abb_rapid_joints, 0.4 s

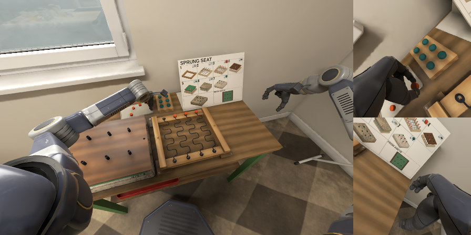R joints 48 80 -68 53 84 -68 -26, 654 -354 172, 0 0 -100, 90 43 0, 72, tips 15 3 125, 23 90 126, 6 91 126, -10 40 66, -21 39 60. L joints 49 69 -85 84 39 -68 53, 604 262 74, 0 0 -100, -97 -24 0, 5, tips 15 -32 124, 16 -60 126, 7 -44 66, -10 -41 59, -21 -41 53. Torso joints 514. Base. Head 11 50. Camera 110 15 611, 63 13 -77, 19 -98 0
T_ROB_R: MoveAbsJ [48.0,79.9,-67.5,53.5,83.5,-67.7,-25.9], vmax, fine, tool0;
T_ROB_R: g_MoveTo 72.1;
T_ROB_R: Set_thumb [15.0,3.1,124.6];
T_ROB_R: Set_index [23.5,89.8,125.7];
T_ROB_R: Set_middle [6.0,90.7,125.7];
T_ROB_R: Set_ring [-10.2,40.2,65.9];
T_ROB_R: Set_little [-21.3,39.1,59.5];
T_ROB_L: MoveAbsJ [48.6,68.6,-85.3,84.1,39.0,-68.2,53.5], vmax, fine, tool0;
T_ROB_L: g_MoveTo 4.8;
T_ROB_L: Set_thumb [15.0,-32.2,124.4];
T_ROB_L: Set_index [16.1,-60.2,125.9];
T_ROB_L: Set_middle [6.6,-43.9,66.3];
T_ROB_L: Set_ring [-9.8,-41.0,59.0];
T_ROB_L: Set_little [-21.4,-40.7,53.4];
Set_torso [513.8];
Set_base [0.0,0.0,0.0];
Set_head [11.2,49.9];

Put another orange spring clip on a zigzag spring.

T_ROB_R: MoveAbsJ [47.9,80.0,-67.5,53.5,83.5,-67.7,-25.8], vmax, fine, tool0;
T_ROB_R: g_MoveTo 72.7;
T_ROB_R: Set_thumb [15.1,2.8,124.6];
T_ROB_R: Set_index [23.4,89.4,125.7];
T_ROB_R: Set_middle [6.0,90.9,125.8];
T_ROB_R: Set_ring [-10.3,40.4,65.3];
T_ROB_R: Set_little [-20.9,39.1,59.5];
T_ROB_L: MoveAbsJ [42.8,66.1,-87.9,91.9,32.7,-75.9,65.6], vmax, fine, tool0;
T_ROB_L: g_MoveTo 0.6;
T_ROB_L: Set_thumb [16.0,-41.4,121.4];
T_ROB_L: Set_index [17.1,-51.2,122.9];
T_ROB_L: Set_middle [6.6,-45.2,63.4];
T_ROB_L: Set_ring [-9.9,-42.0,57.0];
T_ROB_L: Set_little [-21.4,-41.7,51.3];
